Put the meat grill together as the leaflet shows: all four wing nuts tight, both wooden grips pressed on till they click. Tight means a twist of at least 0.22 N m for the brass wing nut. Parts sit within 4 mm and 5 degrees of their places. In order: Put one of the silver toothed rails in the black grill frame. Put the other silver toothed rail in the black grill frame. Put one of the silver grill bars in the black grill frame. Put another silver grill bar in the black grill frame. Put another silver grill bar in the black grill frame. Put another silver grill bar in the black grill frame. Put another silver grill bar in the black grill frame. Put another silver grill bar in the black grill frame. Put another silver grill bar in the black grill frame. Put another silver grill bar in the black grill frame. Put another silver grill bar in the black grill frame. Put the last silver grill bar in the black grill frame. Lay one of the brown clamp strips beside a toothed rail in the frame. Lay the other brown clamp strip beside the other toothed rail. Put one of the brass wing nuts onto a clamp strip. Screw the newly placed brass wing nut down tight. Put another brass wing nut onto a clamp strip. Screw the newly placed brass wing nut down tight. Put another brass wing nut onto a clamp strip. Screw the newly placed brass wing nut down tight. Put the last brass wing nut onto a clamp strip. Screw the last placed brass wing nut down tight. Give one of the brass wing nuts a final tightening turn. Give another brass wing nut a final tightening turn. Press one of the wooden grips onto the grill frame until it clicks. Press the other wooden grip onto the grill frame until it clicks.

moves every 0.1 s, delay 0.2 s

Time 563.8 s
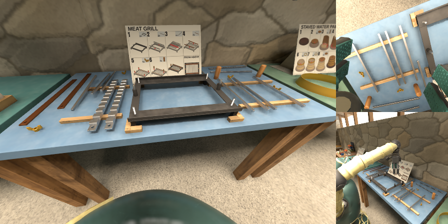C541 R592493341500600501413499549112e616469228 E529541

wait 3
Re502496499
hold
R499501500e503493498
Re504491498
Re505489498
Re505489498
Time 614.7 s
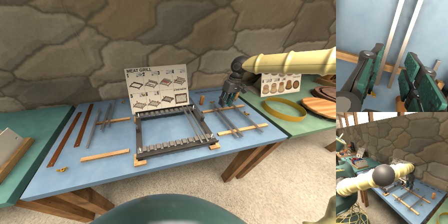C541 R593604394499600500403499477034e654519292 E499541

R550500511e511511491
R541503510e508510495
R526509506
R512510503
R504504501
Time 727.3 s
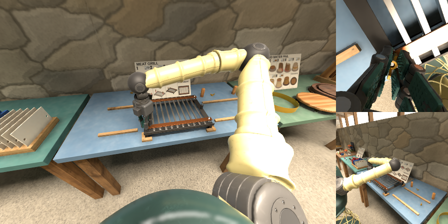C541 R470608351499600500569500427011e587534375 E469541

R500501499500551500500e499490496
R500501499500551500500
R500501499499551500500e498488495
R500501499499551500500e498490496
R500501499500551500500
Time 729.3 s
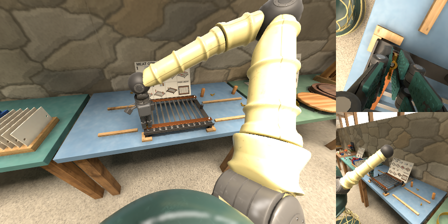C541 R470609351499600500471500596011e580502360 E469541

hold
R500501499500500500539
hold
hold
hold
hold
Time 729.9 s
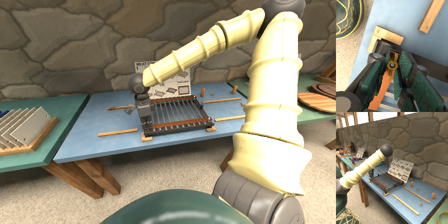C541 R470609351499600500472500596040e580502360 E469541

hold
R499500500500490500500
R499500500500469500500e504514508
R500500500500454499500e507520512
R501500500500450499500e507521512
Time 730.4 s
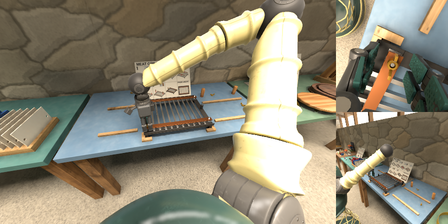C541 R470609351499600500460500591050e580505362 E469541

R500500500500449500500
R499500500500449500500e505518510
R499500499500449500500
R500501500500449500500e504518509
R500500500500449500500
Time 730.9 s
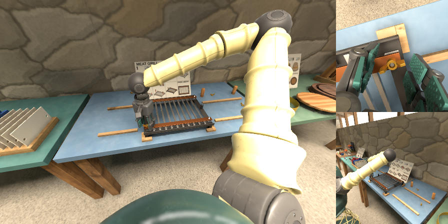C541 R469609351499600500402499518050e583514367 E469541

R500500500500448500500e503517508
R500500499500449500500
R500500499500449500500e501515506
R499500500500449500500
R500500500500450500500e501513505
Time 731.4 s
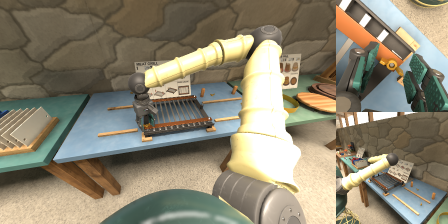C541 R470609351499600500431499428050e586524371 E469541

R500500500500450500500e501515506
R500500500500449500500
R500500500500449500500e501513505
R499500499500449500500
R500501500500449500500e499511504
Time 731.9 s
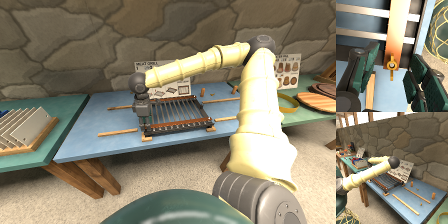C541 R470609351499600499522499402050e587530374 E469541

R500500500500448500500e501512504
R500500499500449500500
R500500499500450500500e501511504
R499500500500449500500
R499500500500448500500e500510504
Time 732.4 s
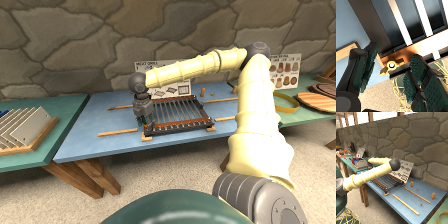C541 R470609351500600499593500464050e587536376 E469541

R500500500500449500500
R500500500500449500500e501512504
R500500499500449501500
R500500500500449500500
R500499500500449500500e500508502
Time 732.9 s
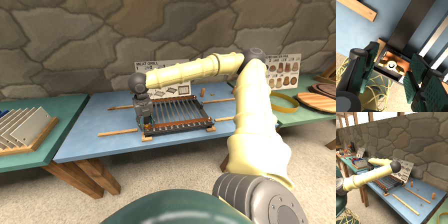C541 R470609351500600500581500559050e587542378 E469541

R499500499500449500500
R500501500500459500500e501510503
R500500500500480500500
R500500500500495500500
hold
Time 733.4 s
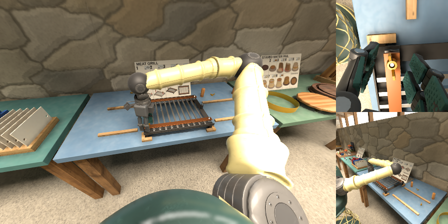C541 R470609351500600500508500600050e587546379 E469541

hold
R499500499500501500460
R499500499500500500460
R500499500500500500460
R500499500500500500468
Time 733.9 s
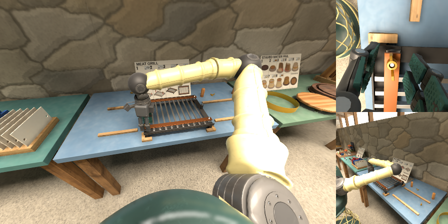C541 R470609351499600500507500600031e587546379 E469541

hold
hold
hold
hold
R500499500500510500500
R500500500500531500500
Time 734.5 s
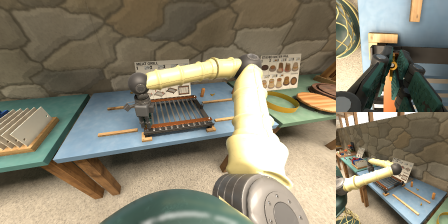C541 R470609351499600500507501600010e587546379 E469541

R500500500500546500500e499491497
R500500500500551500500e500494498
R500500500500551500500
R500500500500551500500e499490497
R500500500500551499500
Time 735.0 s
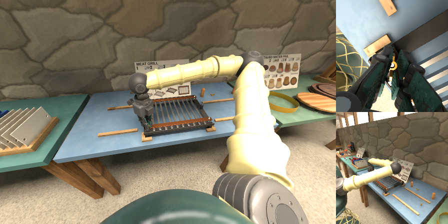C541 R470609351499600499577501564010e587542378 E469541

R500500500500551500500e499491497
R500500500500551500500
R500500500500551500500e500492497
R500500500500551499500
R500500500500551499500e498489497
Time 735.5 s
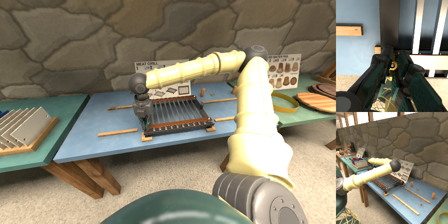C541 R470609351499600500596501471010e587537377 E469541

R500500500500552500500
R500500500500551500500e499489496
R500500499500551500500
R500500499500551500500e498488495
R500500499500552500500e498490496
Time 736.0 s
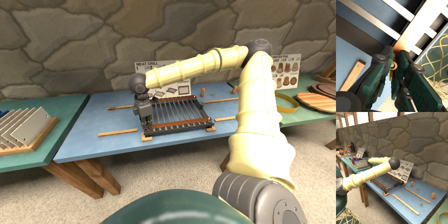C541 R470609351499600500538500408010e587532375 E469541

R500500499500551500500
R500500499500551500500e498488495
R500500499500551500500
R500500499500551500500e497487494
R500500499500551500500
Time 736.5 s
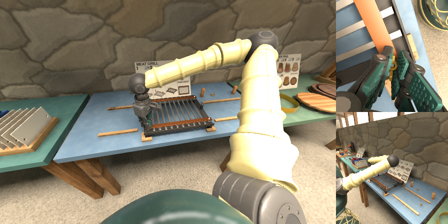C541 R470609351499600500436500423010e585523371 E469541

R500500499500552500500e497486494
R500500499500552500500
R500500499500551500500e496485493
R500500499500550500500
R500500499500551500500e495483491
